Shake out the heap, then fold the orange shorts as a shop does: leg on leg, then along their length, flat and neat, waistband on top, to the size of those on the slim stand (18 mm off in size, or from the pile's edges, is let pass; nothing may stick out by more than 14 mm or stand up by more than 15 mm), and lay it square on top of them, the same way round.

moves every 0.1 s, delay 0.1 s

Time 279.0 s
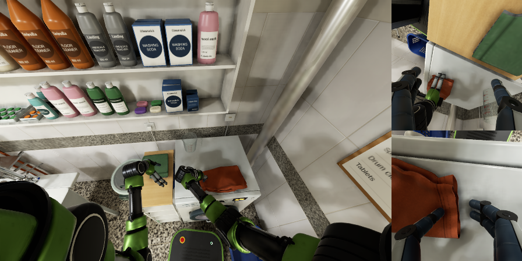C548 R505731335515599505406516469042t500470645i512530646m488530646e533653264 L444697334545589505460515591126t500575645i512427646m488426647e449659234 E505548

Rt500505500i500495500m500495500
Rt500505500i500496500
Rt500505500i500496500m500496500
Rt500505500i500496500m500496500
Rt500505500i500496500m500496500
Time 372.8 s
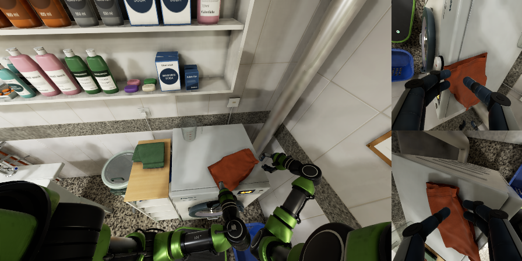C548 R599676344472588538539547420023t500480645i512519647m488519647e564658247 L532675302504585552479450584022t500520645i512481646m488481646e451659246 E505548

R499471499e500476500 L499472499e501476500
R499466499e501472501 L499466499e501472500
R499465499e501471501 L499466499e501471500
R499469499e500471500 L499470499e500471500
R499478499e499474499 L499479499e498473500
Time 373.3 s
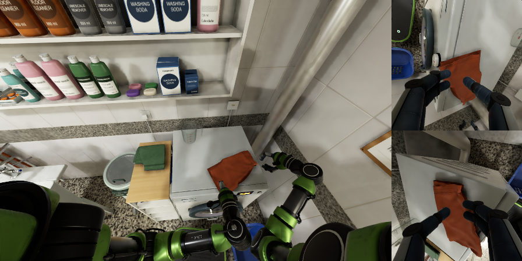C548 R599674344473588538539547420023t500480645i512519647m488519647e565657248 L532673302505585552479450584022t500520645i512481646m488481646e451658246 E505548

hold
hold
hold
hold
hold
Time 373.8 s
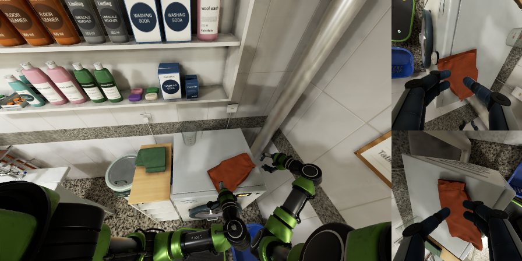C548 R599676344472588538539547420023t500480645i512519647m488519647e564659247 L532675302504585552479450584022t500520645i512481646m488481646e451659246 E505548

R494500500499495497500t500491500i500509500m500509500 L494498505499500499500t500509500i500491500m500491500
R490502501498491495500t500483500i500517500m500517500 L489499510498499499500t500517500i500483500m500483500
R486503502496487494500t500476500i500524500m500524500 L485499515497499499500t500522500i500477500m500477500
R484504503496485493500t500473500i500527500m500527500 L484500517496499499500i500483500
R484504502495484493500t500472500i500528500m500528500 L483500518496499499500
R484504502496484493500t500473500i500528499m500524500 L483499518496499499500
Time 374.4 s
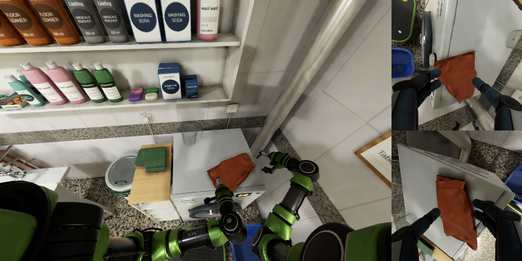C548 R595678344474591532552541425076t500452646i512546647m488546647e566658250 L528675306505587549478453585065t500542646i512459647m488459647e448660246 E505548

R484503502496484493500t500479501i500521500m500522500 L483499517496499499500
R484504502496484493500t500487500i500515499m500516499 L483499517497499498500t500501500
R484504502495484493500t500493499 L483500517497499498500
R484504502495484493500 L483500517497499498500
R484504502495485493500 L483499517496499499500
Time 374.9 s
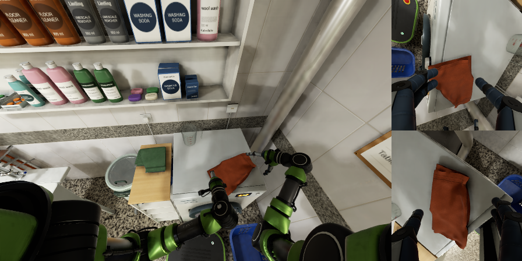C548 R590679345477595522568532434126t500427646i512573647m488573647e567657254 L523675313506589545476458587069t500544645i512458647m488457646e446660246 E505548

R483504502496485493500 L483500517496500499500
R484504502496485493500 L484499518496500499500
R484504502496484493500 L483499518497499499500
R484504502495484493500 L483499518497499499500
R483504502496484493500 L483500518496499499500
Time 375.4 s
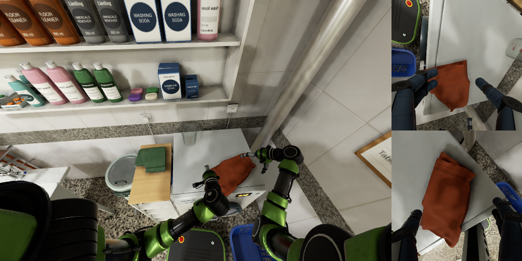C548 R584681346482598512583521448126t500425645i512574647m488574647e567656258 L517675319507591540475463589070t500544645i512457647m488457646e444660245 E505548

R482506501498484493500 L481501518496499498500
R480508500500484493500 L479502519495500498500
R480510499502484494500 L477503520495500497500
R479510499503484494500 L476503520494500497500
R479511498503484494500 L476504521494500497500
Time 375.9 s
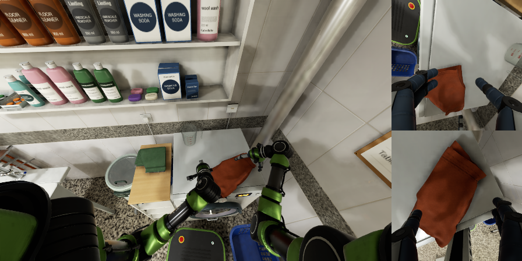C548 R578684346490599507594512467126t500425645i512574647m488574647e566656261 L509676327509593534474469591070t500544645i512457647m488457646e443660244 E505548

R479511499504484494500 L476504521494500497500
R479511499504483494500 L476504521494500497500
R480510499504483494500 L476503521494500498500
R480510498503483494500 L476503521494500498500
R480511498503484494500 L476503520494500498500
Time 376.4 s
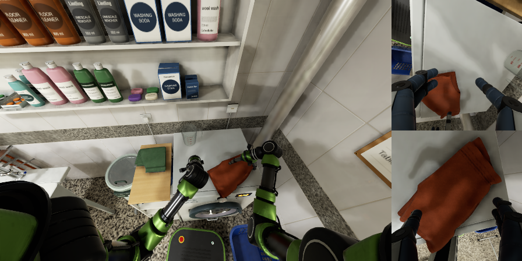C548 R570689346497599510599504491126t500425645i512574647m488574647e562657259 L500678336513596525473479594070t500544645i512457647m488457646e444660245 E505548

R479511498503484494500 L476504520494500497500
R479511498504484494500 L476504521494500497500
R479511498504484494500 L476504521494500497500
R481511499503484494500 L476504520494500497500
R485512499501487496500 L482503515495500498500
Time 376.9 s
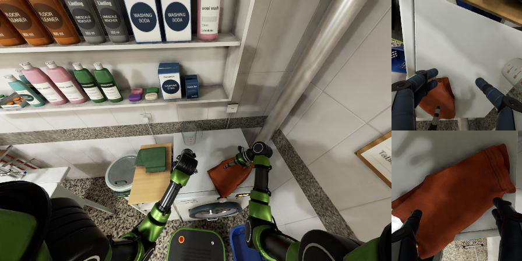C548 R562694346502599515599496512126t500425645i512574647m488574647e559657257 L491680344517597517472488595070t500544645i512457647m488457646e447660248 E505548

R492513499499491498500 L488503510
R496514499498495500500 L493502505497500500500
R499515499497497500500 L496502503
R500516499496497500500 L497501502498500499500
R500515499 L497502501
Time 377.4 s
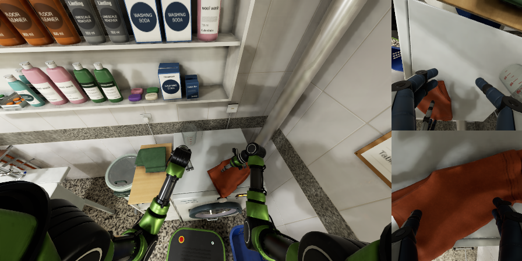C548 R559699346503599514597494523126t500425645i512574647m488574647e559657258 L487681347518598512472493596070t500544645i512457647m488457646e447659251 E505548

R500510499498498500500
R499505499499499500500 L498501500499500500500
hold
R500500499
hold
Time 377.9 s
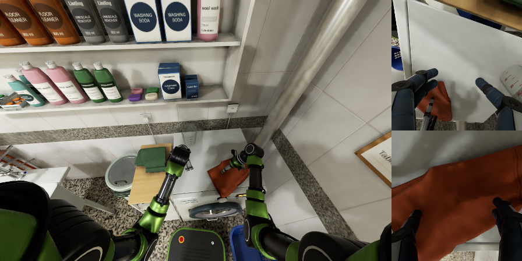C548 R559703346503599511597494525126t500425645i512574647m488574647e559657259 L486681348519598511472495596070t500544645i512457647m488457646e448659251 E505548

hold
hold
hold
hold
R500500500
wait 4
R500501499499499501500
R500503499498498502500
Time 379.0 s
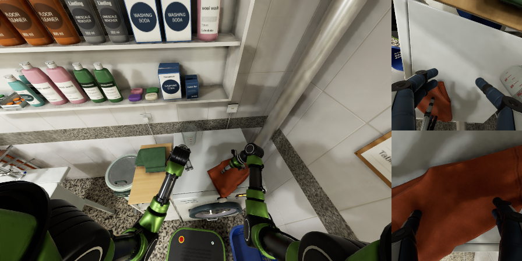C548 R560703346503599511597494525126t500425645i512574647m488574647e559657260 L486681348519598511472495596070t500544645i512457647m488457646e448659251 E505548

R500505499497497502500
R500506500497497503500
R500507500497497503500
R500506500
R500506499498498502500
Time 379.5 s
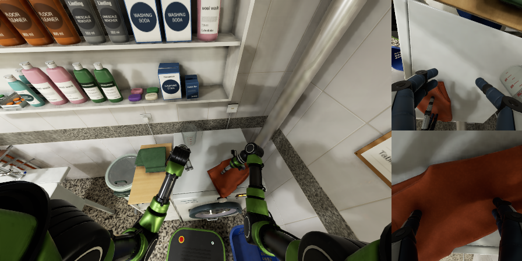C548 R560705346499600507596499528126t500425645i512574647m488574647e560656262 L486681348519598511472495596070t500544645i512457647m488457646e448659251 E505548

R500505499499499501500
R499505499
R499504499
hold
hold
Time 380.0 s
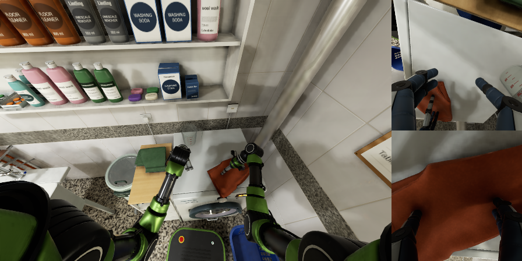C548 R560707346498600506596500529126t500425645i512574646m488575646e560656263 L486681348519598511472495596070t500544645i512457647m488457646e448659251 E505548

hold
R498501500498505500500
R496501502497510499500
R494501503496514499500
R492501503496516499500m500498501
R492501503496516500500
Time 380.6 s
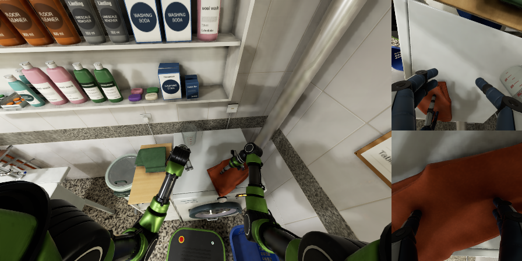C548 R559707347500600503598500520126t500425645i512574646m488575646e560656264 L486681348519598511472495596070t500544645i512457647m488457646e448659251 E505548

R492501503497517500500t500501501
R492501504499517500500
R492501504500517500500m500498501
R493501503500517500500
R493501503500517500500m500498501
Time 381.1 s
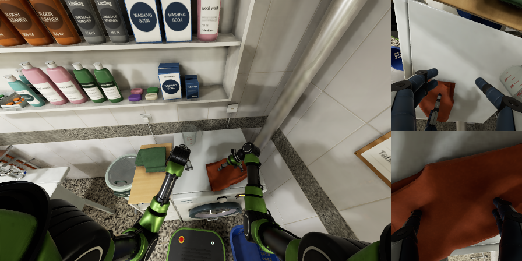C548 R556707349500600500600500499126t500425646i512574646m488575646e559656263 L486681348519598511472495596070t500544645i512457647m488457646e448659251 E505548

R493501503500517500500
R493501503500516500500i500499501m500498501
R495501502500512500500
Rt500501500
hold
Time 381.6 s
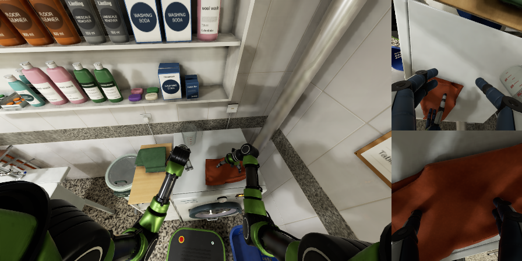C548 R554707350500600500598500480126t500425646i512574647m488574647e559656261 L486681348519598511472495596070t500544645i512457647m488457646e448659251 E505548

hold
hold
Rm500497501
R498501499500503500500i500498500
R496501501500508500500
R494501502500513500500
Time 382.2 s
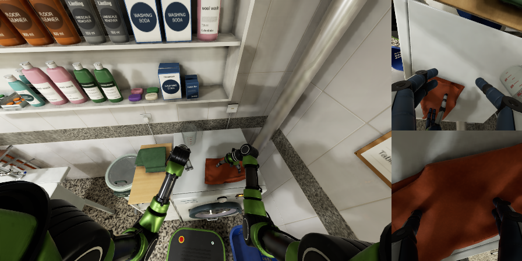C548 R553707350500600500597500476126t500425646i512573647m488573647e558657261 L486681348519598511472495596070t500544645i512457647m488457646e448659251 E505548

R493502503501516500500m500498500
R492502503501517500500
R493501503501517500500t500499500m500499500
R493501503500517500500
R493501503500517500500i500499500
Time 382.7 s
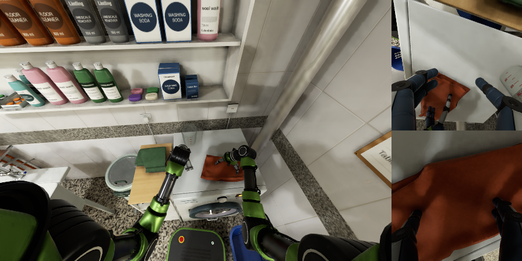C548 R551707352500600500590500456126t500424645i512573647m488573646e557657258 L486681348519598511472495596070t500544645i512457647m488457646e448659252 E505548

R492501503500517500500t500501500i500501500
R492501503500517500500i500501500
R492501503500517500500m500499501
R493501504500517500500t500501500i500499500
R493501504501517500500m500499501
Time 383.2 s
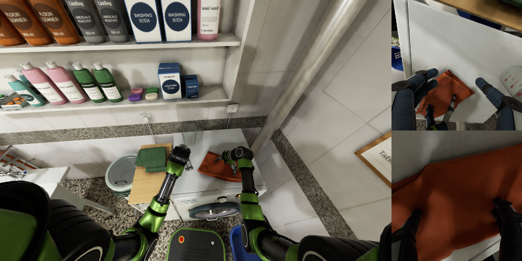C548 R548707354500600500578500438126t500425645i512574646m488574647e556658257 L486681348519598511472495596070t500544645i512457647m488457646e448659251 E505548

R493501504501517500500
R492501503501517500500
R492501503500517500500i500499501
R492501503500517500500
R493501503500517500500
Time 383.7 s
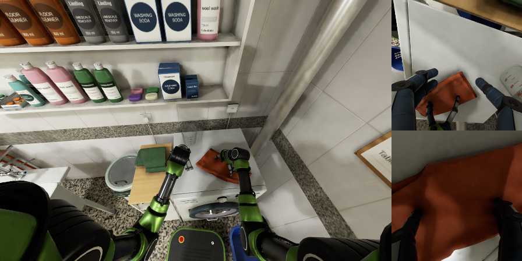C548 R545707355500600500563500422126t500425645i512575646m488575647e555658255 L486681348519598511472495596070t500544645i512457647m488457646e448659251 E505548

R493501504501517500500t500500501m500498501
R493501504501517500500
R493501503500517500500
R492501503500517500500m500498500
R493501503500517500500m500498500
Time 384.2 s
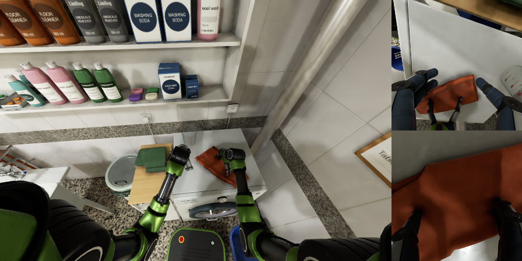C548 R543707357500600500545500411126t500425646i512574647m488574647e554658255 L486681348519598511472495596070t500544645i512457647m488457646e448659252 E505548

R492502504500517499500
R494502503501514499500
R496501502501510500500
R498501500500505500500t500501499
hold
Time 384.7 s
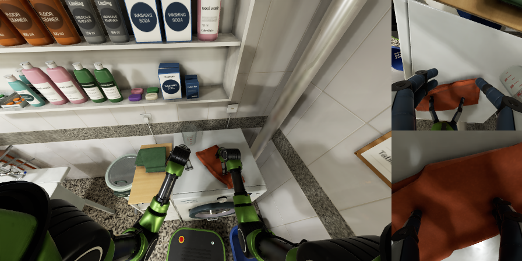C548 R541707358500600501530500404126t500425646i512574647m488574646e554658255 L486681348519598511472495596070t500544645i512457647m488457646e448659252 E505548

hold
hold
hold
R500495498m500499501
R500489498t500500501
R500484499
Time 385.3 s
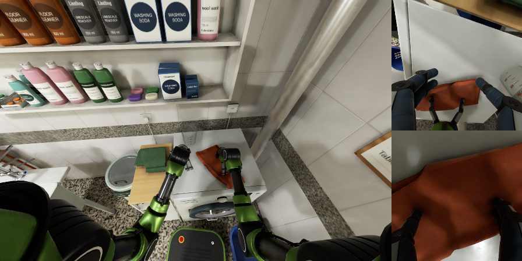C548 R541706358500600500529500404126t500425645i512574647m488573647e553658255 L486681348519598511472495596070t500544645i512457647m488457646e448659251 E505548

R502481500m500501500
R510477503500499502500
R520474507499497505500i500501500
R529471510498496507500
R533470512497495508500
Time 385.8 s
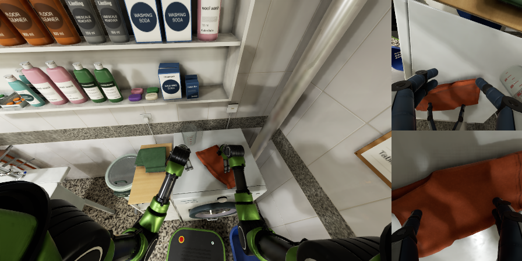C548 R545698360497600499531500405126t500425646i512574647m488574647e555657258 L486681348519598511472495596070t500544645i512457647m488457646e448659251 E505548

R535469512497495508500
R534470512497496508500
R525478508498497506500
hold
hold
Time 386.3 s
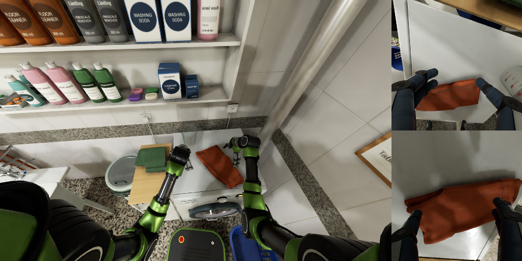C548 R555689364488599496535500406126t500425646i512575647m488574647e558655266 L486681348519598511472495596070t500544645i512457647m488457646e448659251 E505548

hold
R500498499
hold
R500499499t500504500i500495500m500496500
R501501498501498499500t500512500i500487500m500488500
R501503496501497498500
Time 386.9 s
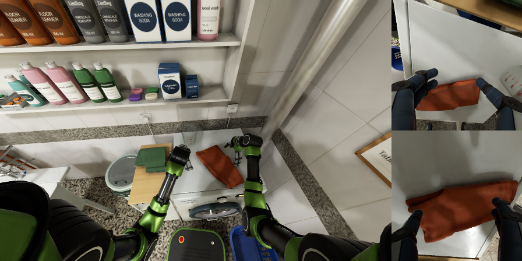C548 R556688364487599495536500407126t500427646i512571647m488572647e559655267 L486681348519598511472495596070t500544645i512457647m488457646e448659251 E505548

R502505495502496497500t500510499i500490499m500490499
R502505494502495496500t500510499i500490499m500490499
R502505494502495496500t500511500i500489500m500489500
R501505494502495496500t500512500i500488500m500488500
R501505495502495496500t500502500i500499500m500499500
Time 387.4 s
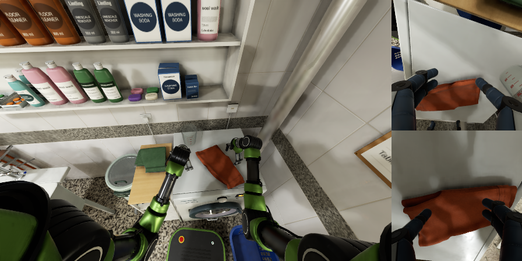C548 R557690362492600497542501409088t500447646i512551647m488552647e558655264 L486681348519598511472495596070t500544645i512457647m488457646e448659251 E505548

R502505495502495496500t500510500i500493500m500493500
R502505495502495496500t500503500i500497500m500497500
R502505494502495496500t500505500i500495500m500495500
R502506494502495496500t500505500i500496500m500496500
R501506494502495496500t500518498i500487499m500487499
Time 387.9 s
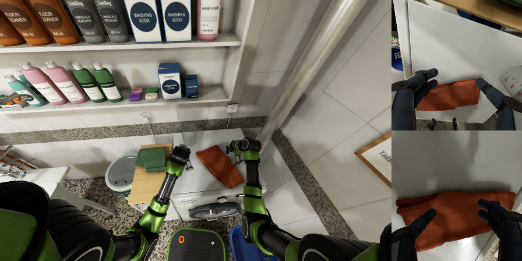C548 R558692361498600499548501412075t500454646i512546647m488546647e558656262 L486681348519598511472495596070t500544645i512457647m488457646e448659251 E505548

R501509496t500504500i500497500m500497500
R500511497t500496500i500502500m500501500
R500514498
R500514499
R500511499
